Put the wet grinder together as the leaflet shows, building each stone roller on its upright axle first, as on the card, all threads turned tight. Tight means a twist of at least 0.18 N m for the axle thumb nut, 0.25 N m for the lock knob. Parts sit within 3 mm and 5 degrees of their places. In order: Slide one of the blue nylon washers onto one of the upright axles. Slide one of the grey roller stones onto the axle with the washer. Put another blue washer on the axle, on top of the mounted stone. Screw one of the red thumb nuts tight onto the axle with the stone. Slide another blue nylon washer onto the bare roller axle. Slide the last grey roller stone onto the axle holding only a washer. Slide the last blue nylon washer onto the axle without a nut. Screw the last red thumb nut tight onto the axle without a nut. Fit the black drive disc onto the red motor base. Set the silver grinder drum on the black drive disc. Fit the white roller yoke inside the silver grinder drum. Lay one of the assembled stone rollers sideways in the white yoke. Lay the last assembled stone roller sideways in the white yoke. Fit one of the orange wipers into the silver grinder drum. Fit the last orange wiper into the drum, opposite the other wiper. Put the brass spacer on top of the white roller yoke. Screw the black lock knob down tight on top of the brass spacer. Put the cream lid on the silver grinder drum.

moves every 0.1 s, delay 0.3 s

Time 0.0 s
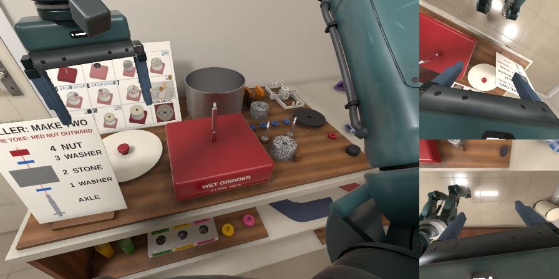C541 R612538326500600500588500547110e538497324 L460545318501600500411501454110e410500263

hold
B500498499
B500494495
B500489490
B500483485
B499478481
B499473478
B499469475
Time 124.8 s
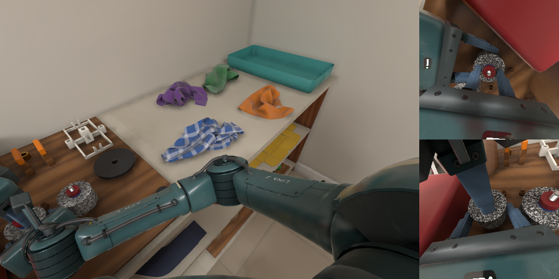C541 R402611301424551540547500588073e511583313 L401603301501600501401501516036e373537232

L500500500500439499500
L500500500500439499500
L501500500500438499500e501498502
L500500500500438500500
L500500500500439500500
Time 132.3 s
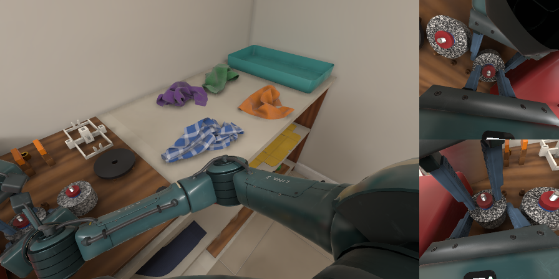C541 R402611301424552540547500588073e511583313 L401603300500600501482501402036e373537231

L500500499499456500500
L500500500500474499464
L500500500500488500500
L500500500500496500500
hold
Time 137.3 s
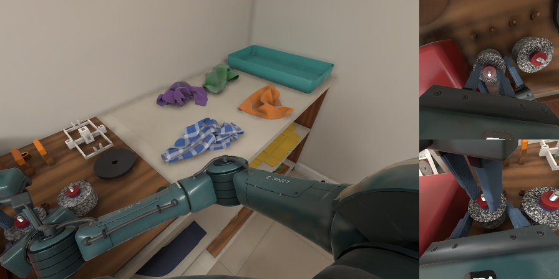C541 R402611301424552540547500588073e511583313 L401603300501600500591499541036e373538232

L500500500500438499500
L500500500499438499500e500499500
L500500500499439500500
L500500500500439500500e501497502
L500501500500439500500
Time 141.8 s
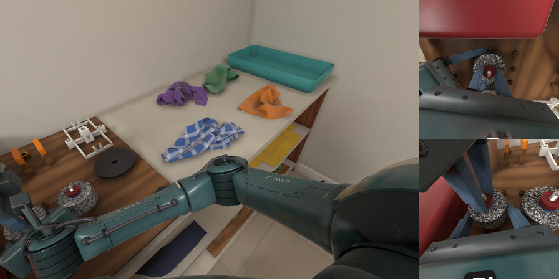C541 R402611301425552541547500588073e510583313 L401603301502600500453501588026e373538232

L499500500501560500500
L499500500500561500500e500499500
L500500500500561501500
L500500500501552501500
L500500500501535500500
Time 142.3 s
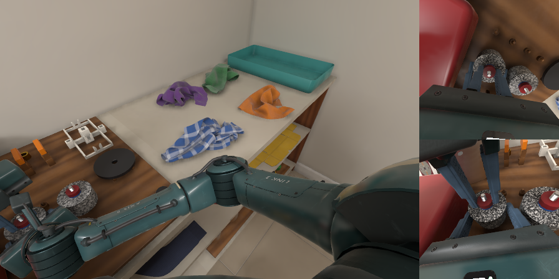C541 R402611301425552541548500588073e510583313 L401603301501600500556500583026e373538232

L500500500500519500500
hold
hold
hold
L500500500500513500500
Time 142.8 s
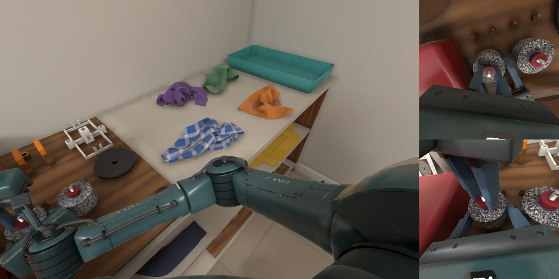C541 R402611301425551541548500588073e510583313 L401604301501600500595499531026e373538232

L500500500500524500500
L500500500500524500500e500496499
L500500500500517501500
L500500500500510501500
hold
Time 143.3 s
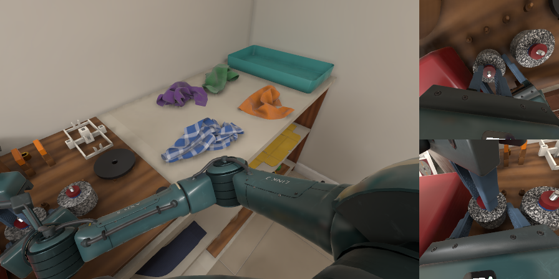C541 R402611301425552541548500588073e510583313 L401604301501600500599499511026e373539232

hold
R500500500500498500511 L499500500500501500510
hold
R500500500500499500500 L500500500
hold
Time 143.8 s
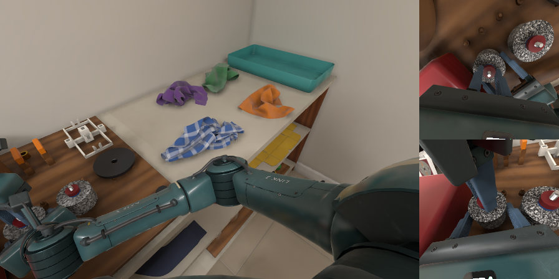C541 R402610301425551541548500588073e510583313 L401603301500600500600500500026e373537232

hold
R501499499 L500499500
R503498498 L500497500500499500500
R508495496 L500492503500496500500
R512492494 L500487508500491500500
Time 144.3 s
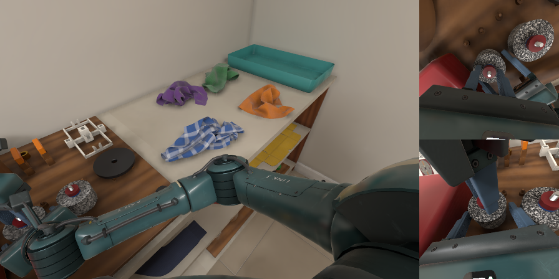C541 R402610301424551540547500588084e511583313 L401603301500600500600500499036e373537232

R516489492501500499500e507496506 L502486520500481499500
R519488492502499497500 L504489531500470498540
R521487494505495492500 L506495541499462497540
R523488498509491486500 L508501548499458496540
R524488507511487480500 L510506552500456496540
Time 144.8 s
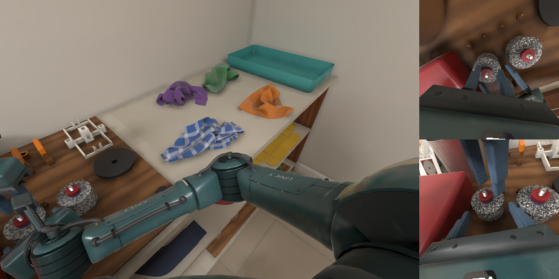C541 R408606298424552540547499589084e513583315 L402598307501600500598499519036e374536235

R526491518512485474500 L512509553501456496540e528507541
R527495531510485472500 L513513551500456495533e532507540
R527499540506486472500 L514514548500456495500
R525502547501487474500 L514516540498456495500
R523503550497487476500 L514517532497457494500
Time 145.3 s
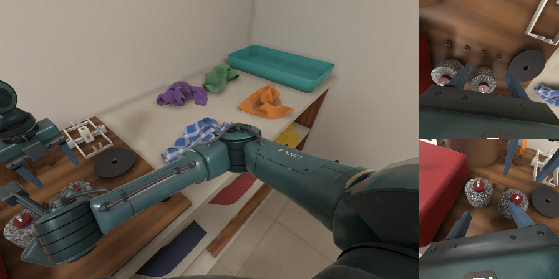C541 R420601302436568536522471593084e516571324 L406600332508600503556493582079e386538256

R520505552495489479500 L512516521496462494500
R516505553493491483514e509484506 L509514513496468494500
R513506553491493486500e504489503 L505510506497479496500
R512506552490495488500e498492501 L502505503498489498500
R511509548489496490500
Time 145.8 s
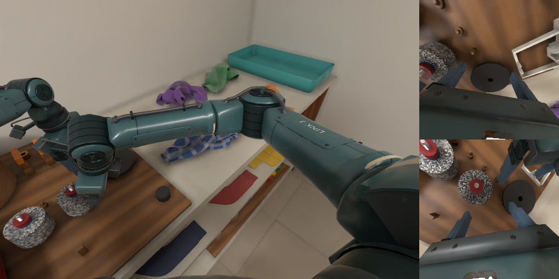C541 R432602327464590523488471595084e525556333 L413608349515599505485497599098e402544271

R509509544490496493500 L500500500500499500500
R507511534491495494500
R506512525492495495500
R503509514495496497500
R502506507498498499500
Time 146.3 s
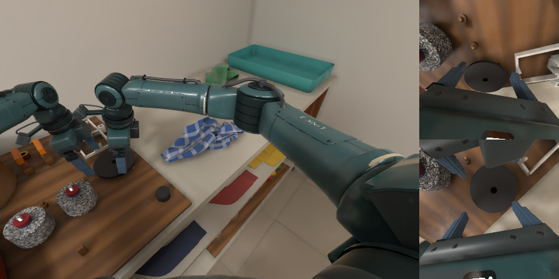C541 R438606352480598503475492597098e523553333 L414610350517598505470500595098e405546273

hold
R500501501500500500500
hold
hold
hold
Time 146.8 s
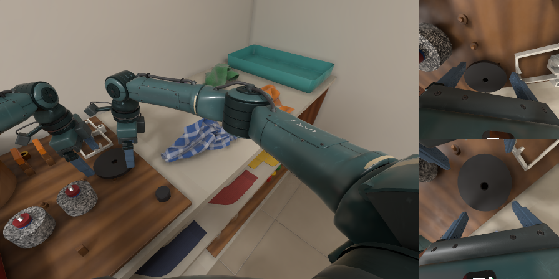C541 R439610358483598495470500595098e517554330 L414610350517598505470500595098e404546273

R500502500 L500502500
R500504500 L500505500
R499508499500501500500 L501509500
R499510499 L500511500
R500512500 L500512500
R500511500 L500511500
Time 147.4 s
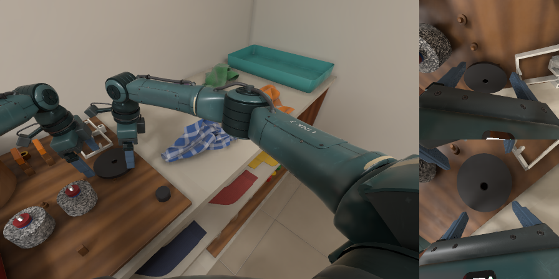C541 R439611358483598495470500596098e517554330 L414611350517598505470500595098e405547273

R500507500 L501507501
R500504500 L500504501
hold
hold
R500500500500500500497 L500500500500500500497
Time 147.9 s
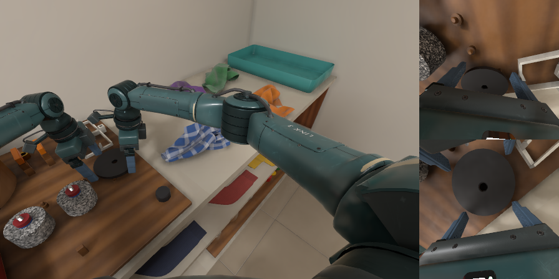C541 R439616357483598495471500596098e517557329 L414616350517598505470500595098e406550273

hold
R500500500500500500497 L500500500500500500497
hold
R500500500500500500497 L500500500500500500497
hold
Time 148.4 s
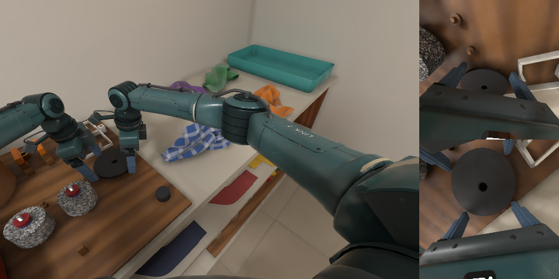C541 R439616357483598495471500596093e517557329 L414617350517598505470500595092e406550273

R500500500500500500497 L500500500500500500497
hold
R500500500500500500497 L500500500500500500497
hold
R500500500500500500497 L500500500500500500497
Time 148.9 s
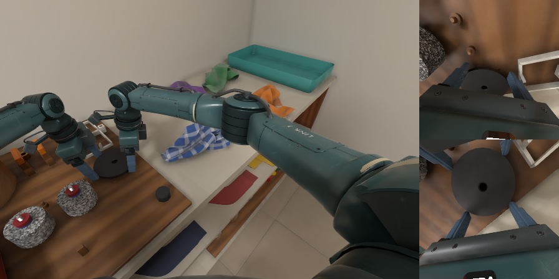C541 R439616357483598495471500596087e517557329 L414617350517598505470500595086e406550273

hold
R499500499500500500497 L500500500500500500497
hold
R499500499500500500497 L501500500500500500497
hold
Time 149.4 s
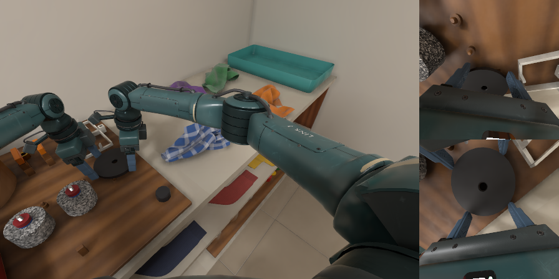C541 R439616358484599495471500596080e517557329 L414617350517598505470500595080e406550273

R499500499500500500497 L502500501500500499497
hold
R498500499500499501497 L503500501501500499497
R496500499 L504499501
R495500498500500501497 L506499501500500500497
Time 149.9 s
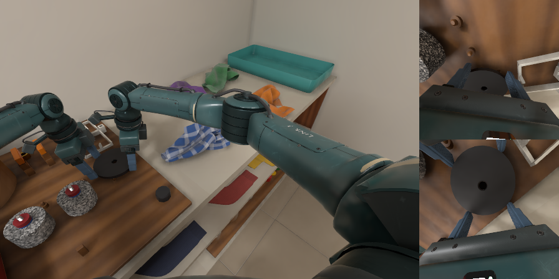C541 R440616358484599495472500596077e517557329 L413617350517598505470501595076e406550273

hold
L507500502
R495500498499500501497
hold
hold
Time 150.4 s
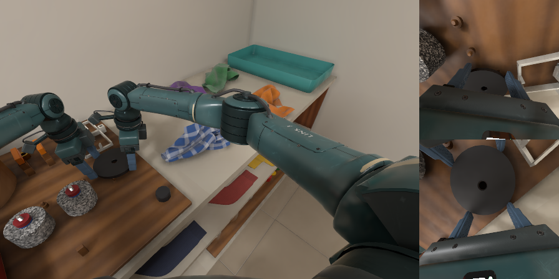C541 R439616358485599495472500596076e516557329 L413617350515599505469500595075e406550273

R495499497 L507499501
R495497497 L507497501
R495491497 L507491501
R496484497 L508484501e497489498
R500475497500500502500 L511475501e497484500
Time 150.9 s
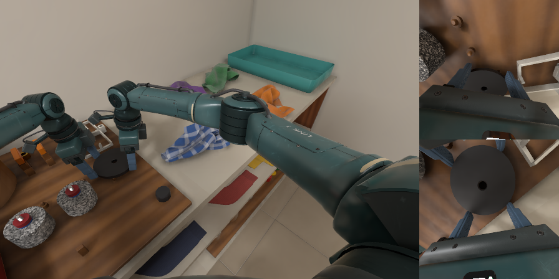C541 R439616358485599495471500596076e516557329 L413617350515599505469500595075e406550273

R505468496 L516469501e496483497
R514465495 L526467499e496482498
R522467494 L534468498
R531471493 L543472497500501498497
R536476493e543491511 L548476496
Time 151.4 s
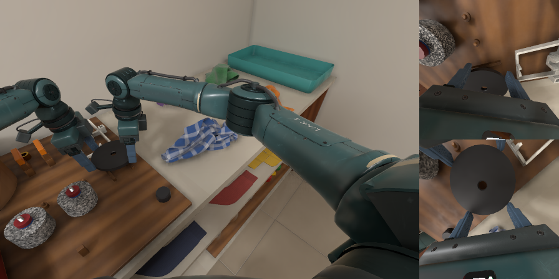C541 R442606358485599496472500596075e519553331 L416606350515599505469500595075e404544273

R539479492 L551479495
R540480492 L552481495
R541482492 L553482495
R541482492 L553483495e516489508
R541483492 L553483495e517488507
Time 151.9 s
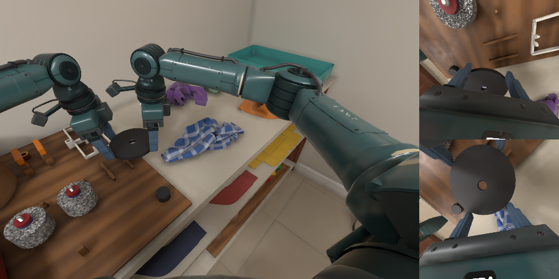C541 R462593355485599496472499596075e540548337 L436593348515599505469500595075e405536273

R540483492 L552484495e519489508
R534485493 L546486496
R527488494 L539489497
R516492495 L528493498
R506495496 L518495499
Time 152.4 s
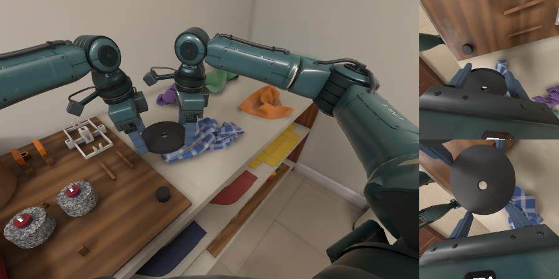C541 R485585353485599496472499596075e563546337 L459585345515599504469501595075e413531277

hold
R496498498
hold
hold
R495497498 L507498500
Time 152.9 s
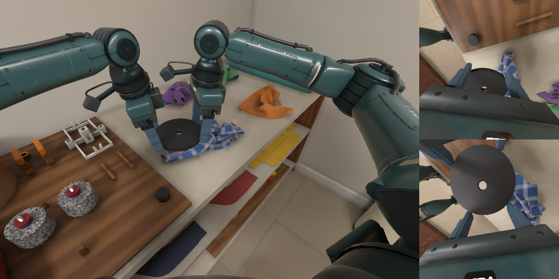C541 R493582352485599496472500596075e572545335 L467583344516599504469501595075e418529279

R495492498e499491500 L507492500e500493500
R495484498e499482500 L507484500e500484500
R495476498e499476500 L507476500e501477500
R495471497e497477501 L507472500501501498497e501476500
R495471498e497477501 L507472501e501476500
R495474498e498477501 L507474501e501477500
R495478498e498479500 L507478501e500479500
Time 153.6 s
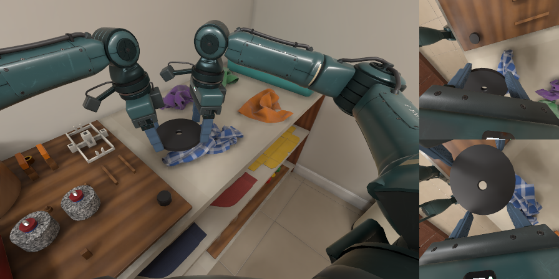C541 R493582352485599496472500596075e572544335 L467582344516599504469501595075e418529279

R495478498e499479500 L507478500e500479500
R495477498e498478500 L507478500e500479500
R495478497e499478500 L507479500e500479500
R495484498e499481500 L507484500e500482500
R494492498 L506492501e500490500
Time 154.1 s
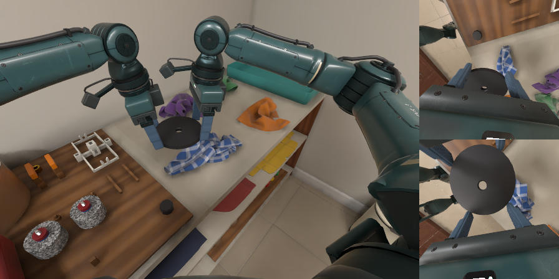C541 R493581352485599496472500596075e572544335 L467581345516599504469501595075e418528279

hold
R495499498
hold
L507499500
hold
